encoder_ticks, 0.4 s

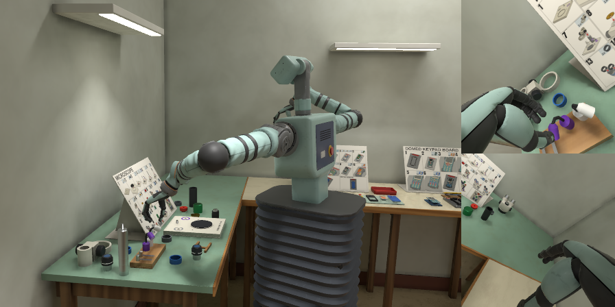R joints -49 82 80 119 128 -93 37, 303 -477 425, 0 0 -100, 100 6 0, 81, tips 13 -10 103, 18 89 104, 3 90 105. L joints 16 88 -34 121 58 -75 110, 410 435 144, 0 -2 -100, -83 -56 1, 22, tips 12 -22 105, 20 -57 105, 6 -56 105. Torso joints 277. Base. Camera -504 1468 631, 50 -85 -17, -86 -51 2
1489,2980,2963,3399,3505,989,2475,81,13,-10,103,18,89,104,3,90,105,2226,3051,1664,3419,2703,1200,3295,22,12,-22,105,20,-57,105,6,-56,105,277,0,0,2048

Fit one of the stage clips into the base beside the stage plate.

1489,2981,2963,3399,3504,989,2475,81,13,-10,103,18,89,104,3,90,105,2247,3017,1662,3282,2798,1039,3508,22,13,-22,105,19,-57,105,6,-56,105,277,0,0,2048
